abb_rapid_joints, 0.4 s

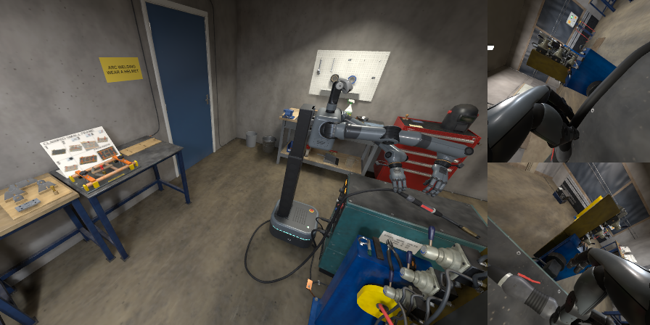R joints 98 32 -116 33 -82 101 -80, 666 -261 191, -22 1 -98, -5 -100 0, 88, tips 17 -5 124, 28 99 125, 6 99 124, -17 99 121. L joints 69 17 -70 68 -97 31 138, 544 -241 119, 37 -22 -90, 4 97 -22, 14, tips 17 -29 125, 25 -60 126, 6 -58 127, -13 -53 119. Torso joints 704. Base. Camera 29 -1439 822, -35 78 -53, 90 43 3
T_ROB_R: MoveAbsJ [98.1,32.4,-116.2,32.6,-81.6,100.6,-79.6], vmax, fine, tool0;
T_ROB_R: g_MoveTo 87.7;
T_ROB_R: Set_thumb [16.8,-5.3,123.5];
T_ROB_R: Set_index [28.3,98.7,124.9];
T_ROB_R: Set_middle [5.6,99.1,124.4];
T_ROB_R: Set_ring [-17.3,99.4,121.1];
T_ROB_L: MoveAbsJ [69.3,17.4,-70.3,68.5,-96.8,30.7,138.1], vmax, fine, tool0;
T_ROB_L: g_MoveTo 13.7;
T_ROB_L: Set_thumb [17.2,-28.8,124.8];
T_ROB_L: Set_index [24.6,-59.7,125.5];
T_ROB_L: Set_middle [5.6,-58.3,126.9];
T_ROB_L: Set_ring [-13.1,-52.7,119.3];
Set_torso [704.1];
Set_base [0.0,0.0,0.0];

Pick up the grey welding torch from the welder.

T_ROB_R: MoveAbsJ [95.7,31.2,-116.2,32.2,-81.5,100.2,-79.2], vmax, fine, tool0;
T_ROB_R: g_MoveTo 87.6;
T_ROB_R: Set_thumb [16.5,-5.1,123.3];
T_ROB_R: Set_index [28.3,99.1,124.3];
T_ROB_R: Set_middle [5.6,98.9,124.4];
T_ROB_R: Set_ring [-17.8,99.5,121.2];
T_ROB_L: MoveAbsJ [69.4,17.6,-70.3,68.8,-96.9,30.7,138.2], vmax, fine, tool0;
T_ROB_L: g_MoveTo 0.4;
T_ROB_L: Set_thumb [22.1,-70.7,105.9];
T_ROB_L: Set_index [22.6,-35.6,115.5];
T_ROB_L: Set_middle [5.6,-42.3,118.9];
T_ROB_L: Set_ring [-13.1,-51.9,119.3];
